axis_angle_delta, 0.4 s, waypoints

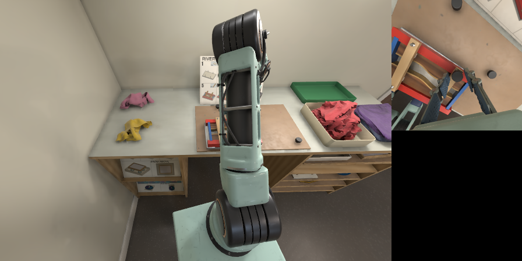R 500 -280 94, 0 -1 -100, 62 -78 1, 44. Base. Camera -6 117 669, 62 -15 -77, -24 -97 0

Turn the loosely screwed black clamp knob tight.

position: 0.1 0.0 0.1; rotation: 0.00 0.00 1.00 55.6
base: 0.0 0.0 0.0
